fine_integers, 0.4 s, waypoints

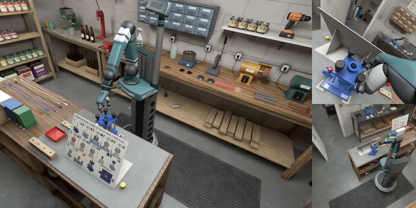R 432 182 243, -6 14 -99, 98 19 -3, 24, tips 15 19 124, 15 74 125, 6 43 72. Base. Camera 857 1003 1008, -60 -52 -61, -70 70 9
43234,18175,24342,-19153,-23102,-1086,2450,1522,1923,12433,1545,7407,12541,598,4339,7216,0,0,0

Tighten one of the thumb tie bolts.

43183,18198,26643,-19121,-23099,-1099,2442,1534,1922,12436,1547,7411,12538,574,4340,7409,0,4,0
